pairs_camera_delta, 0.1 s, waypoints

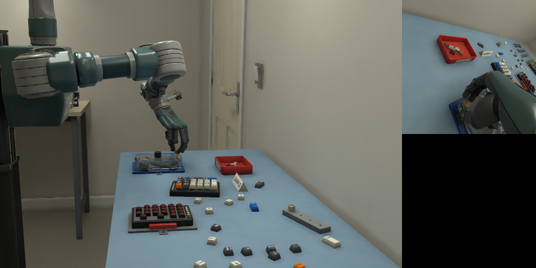R -83 49 1484, -1 98 20, 71 14 -69, 21, tips 15 29 124, 24 64 125, 6 65 125, -10 40 66, -22 39 60. Base. Camera 1246, 1 -98 -20

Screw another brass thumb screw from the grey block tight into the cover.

position x=+0 y=+1 z=+0 rotation rx=-0.3 ry=-14.7 rz=-3.0 grip=-1 thumb thumb_x=-1 thumb_y=+0 thumb_z=+0 index index_x=+0 index_y=+0 index_z=+0 middle middle_x=+0 middle_y=+0 middle_z=+0 ring ring_x=+0 ring_y=+0 ring_z=+0 little little_x=+0 little_y=+0 little_z=+0 | base forward=+0 left=-1 turn_left=+0.0
